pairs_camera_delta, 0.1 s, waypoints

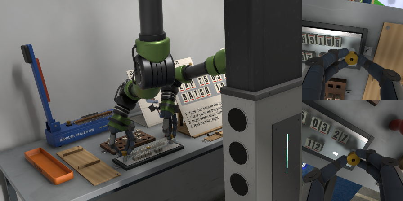R 79 143 1488, 9 95 29, 36 -30 88, 14, tips 0 -17 145, 12 14 146, -12 14 147. L -106 195 1371, 11 95 28, -80 25 -55, 13, tips 0 16 145, 12 -15 146, -12 -14 146. Base. Camera 605, -9 -96 -28

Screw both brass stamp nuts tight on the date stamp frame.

R: position x=-2 y=-1 z=-1 rotation rx=+3.3 ry=+38.2 rz=+11.5 grip=-14 thumb thumb_x=+0 thumb_y=+10 thumb_z=-4 index index_x=+0 index_y=-9 index_z=-3 middle middle_x=+0 middle_y=-9 middle_z=-4 | L: position x=+0 y=-1 z=+1 rotation rx=+4.0 ry=+38.5 rz=+12.1 grip=-13 thumb thumb_x=+0 thumb_y=-13 thumb_z=-5 index index_x=+0 index_y=+10 index_z=-3 middle middle_x=+0 middle_y=+8 middle_z=-3 | base forward=-1 left=+0 turn_left=+0.0
